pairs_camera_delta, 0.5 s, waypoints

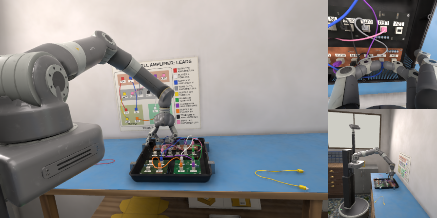R 2 189 1024, -1 98 21, -99 -4 13, 4, tips 0 -15 158, 30 94 177, 0 12 161, -30 95 176. Base. Camera 437, -8 -98 -19

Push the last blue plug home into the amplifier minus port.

position x=-1 y=+10 z=+0 rotation rx=-0.5 ry=+1.7 rz=+0.6 grip=-4 thumb thumb_x=+0 thumb_y=+17 thumb_z=-12 index index_x=+0 index_y=+0 index_z=+0 middle middle_x=+0 middle_y=-27 middle_z=-20 ring ring_x=+0 ring_y=+0 ring_z=+0 | base forward=+0 left=+0 turn_left=+0.0
